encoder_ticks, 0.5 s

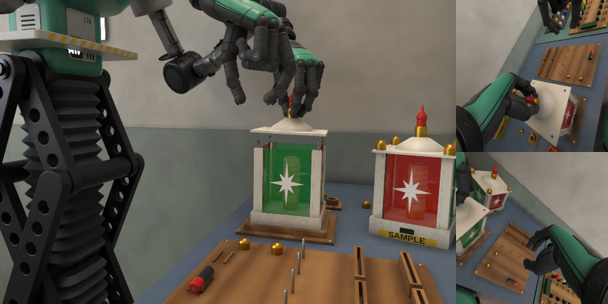R joints 9 32 -31 127 9 -87 42, 405 -134 1042, 1 0 -100, 100 -1 1, 25, tips 15 26 124, 24 67 125, 6 67 125, -10 41 66, -22 40 59. L joints 12 25 -26 115 33 -76 -4, 422 81 1021, 0 0 -100, -76 65 1, 12, tips 15 -33 124, 24 -60 125, 6 -60 126, -10 -40 60, -21 -40 54. Torso joints 451. Base. Camera 523 -604 1028, -31 94 -13, 95 31 0
2149,2411,1695,3499,2145,1062,2529,25,15,26,124,24,67,125,6,67,125,-10,41,66,-22,40,59,2181,2331,1748,3359,2419,1188,1997,12,15,-33,124,24,-60,125,6,-60,126,-10,-40,60,-21,-40,54,451,0,0,2048

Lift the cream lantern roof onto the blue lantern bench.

2157,2305,1546,3469,1970,1044,2602,25,16,27,124,24,67,125,6,67,125,-10,41,66,-22,40,59,2106,2463,1928,3369,2606,1202,1873,0,16,-46,120,22,-53,123,6,-53,123,-10,-41,57,-21,-41,51,450,0,0,2048
